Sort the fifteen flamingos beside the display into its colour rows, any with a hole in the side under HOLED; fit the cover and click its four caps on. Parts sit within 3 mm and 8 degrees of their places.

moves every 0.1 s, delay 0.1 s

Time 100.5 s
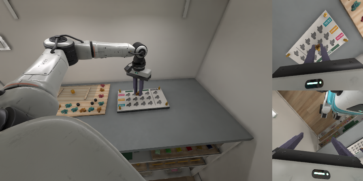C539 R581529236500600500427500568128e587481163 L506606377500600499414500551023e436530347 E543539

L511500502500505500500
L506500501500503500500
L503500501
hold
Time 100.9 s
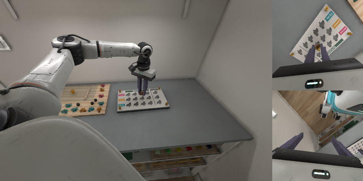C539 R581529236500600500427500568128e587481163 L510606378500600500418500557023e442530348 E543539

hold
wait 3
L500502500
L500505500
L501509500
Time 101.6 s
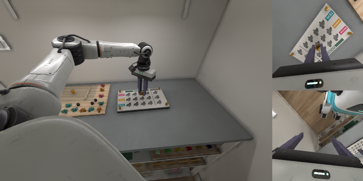C539 R581529236500600500427500568128e587482163 L511606378500600500418500557023e442530348 E543539

L501511500
L501510500
L501508500
L501505501
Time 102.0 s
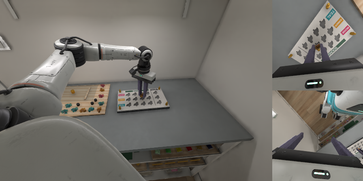C539 R581529236500600500427500568128e587482163 L511611378500600500418500557023e443532348 E543539

L500503501
L500501500
hold
hold
hold
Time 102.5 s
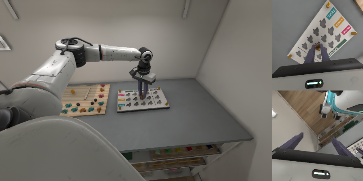C539 R581529236500600500427500568128e587482163 L511612378500600500418500557023e443532348 E543539

hold
L500503500500498500500
L500507500500497500500
L500508500500498500500
L500507500
L500506500
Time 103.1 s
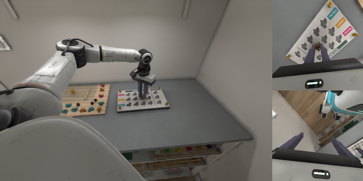C539 R581529236500600500427500568128e587482163 L511614378500600500416500555023e444533349 E543539

L500506500
L500504500
L500503500
hold
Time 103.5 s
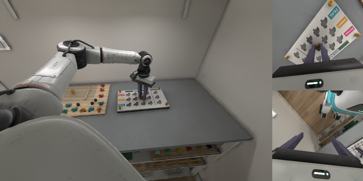C539 R581529236500600500427500568128e587482163 L511616378500600500416500555023e444534349 E543539

hold
hold
L500501500500500500510
L500501500500500500506
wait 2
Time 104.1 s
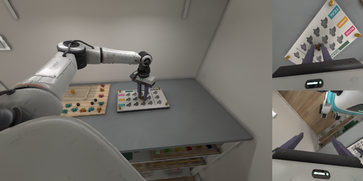C539 R581529236500600500427500568128e587482163 L511616378500600500416500555033e444534349 E543539

L499498500
L499493500
L498486500500498500500
L493482499500495500500
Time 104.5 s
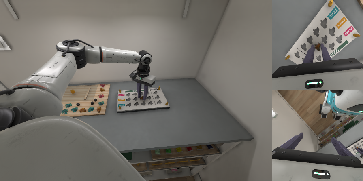C539 R581529236500600500427500568128e587482163 L511614378500600500416500554029e443534349 E543539

L485481498500490500504e483490496
L475484497500485500500
L465487496500478500500
L455492495499472500500
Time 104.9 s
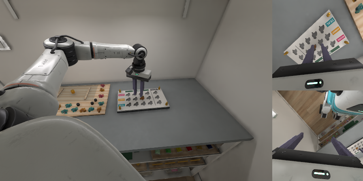C539 R581529236500600500427500568128e587482163 L503607377500600501407500538033e436531347 E543539

L447495494499467500500
L444498493500465501500
L442499493500464501500
L442500493499463500500
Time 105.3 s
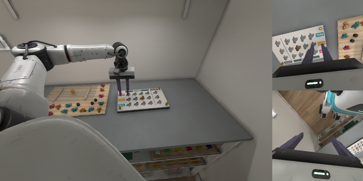C539 R581529236500600500427500568128e587482163 L480605375500600501401500489033e416533340 E543539

L442500493499463500500
L442500493499463501500
L442500493500463501500
L442500493500464501500e472522464
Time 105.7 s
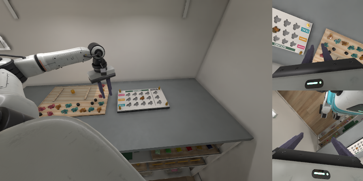C539 R581529236500600500427500568128e587482163 L454605371501600500422500437033e398540326 E543539

L442501493500464501500e476522464
L443501493499463500500
L441500493499463501500
L442500493500464501500
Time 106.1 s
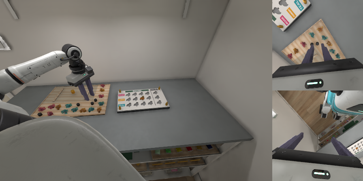C539 R581529236500600500427500568128e587482163 L428605368501600500468500405033e386549309 E543539

L445502494500465501500e488502472
L449505494500468501500
L457510495500474501500
L467514497500479501500
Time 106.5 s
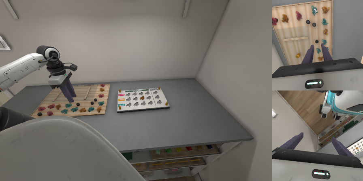C539 R581529236500600500427500568128e587481163 L405606365500600500518500402033e381551297 E543539

L476515498500485501500
L484515498500491500500e499506493
L491512498500494500500
L496507500
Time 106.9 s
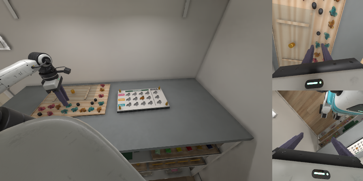C539 R581528236500600500427500568128e587481163 L395613364501600500538499407033e380552292 E543539

L498503500
hold
L500500500
hold
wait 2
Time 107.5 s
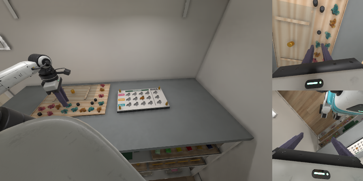C539 R581528236500600500427500568128e587481163 L395614364500600500539500408033e380553291 E543539

L501503499
L501506499500502500500
L500508499
L500508499
L500506500
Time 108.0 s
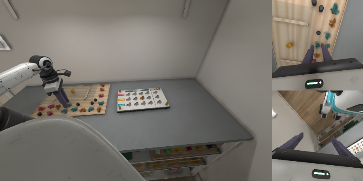C539 R581528236500600500427500568128e587481163 L395616364500600500538500407033e379553291 E543539

L500503500
hold
hold
L500500500501500500467
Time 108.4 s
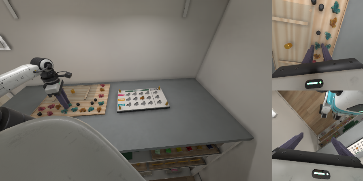C539 R581528236500600500427500568128e587481163 L395618364500600500538500407033e379553291 E543539

hold
L501500500500500500500
hold
L500500500
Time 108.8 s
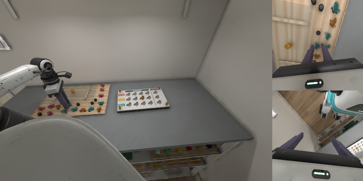C539 R581528236500600500427500568128e587481163 L395618364500600500538500407027e379553290 E543539

hold
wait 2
L500497500
L500493500
L500488500
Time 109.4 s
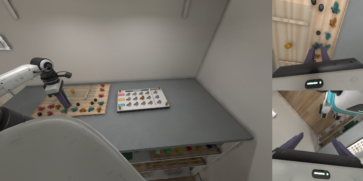C539 R581528236500600500427500568128e587481163 L395617364500600500538500407023e379553290 E543539

L501484500e501501503
L505483500500499500500
L511483500500498500500
L521485500500496500500e500488507
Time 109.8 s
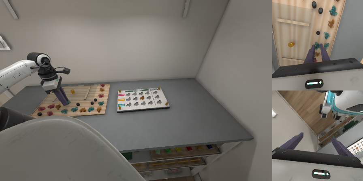C539 R581529236500600500427500568128e587481163 L396611364500600501538501408023e380553291 E543539

L531487500500495500500e501486511
L543491500499493500500e504492517
L552494500500491500500e507496522
L557497500500490500500e508495524
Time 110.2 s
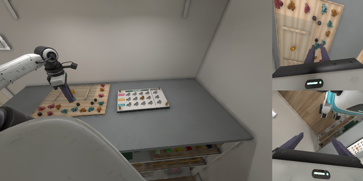C539 R581529236500600500427500568128e587481164 L409605364500600500545500411023e380549296 E543539

L560499500500489499500e512494530
L561500500500489499500e514492532
L561500500500489499500e519490536
L561500499500489499500
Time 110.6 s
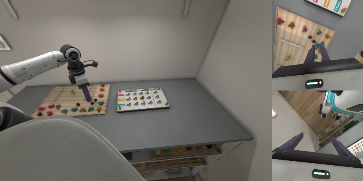C539 R581529236500600500427500568128e587481163 L435605364499600500559501419023e385546308 E543539

L561500499500489499500
L561500500500489499500
L560501500500489499500
L556503500500490499500
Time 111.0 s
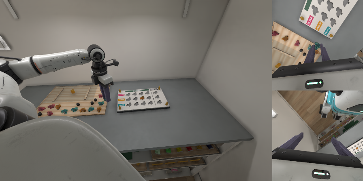C539 R581528236500600500427500568128e587481163 L462605364499600500571501430023e398540326 E543539

L549505500500491499500
L539507500500493499500e531491520
L530509500501495500500
L520509500501496500500
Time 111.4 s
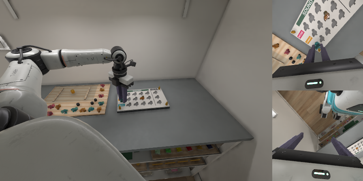C539 R581529236500600500427500568128e587481163 L483607363499600499580500440023e413536338 E543539

L513509500
L507506501500499499500
L503503500
L501501500
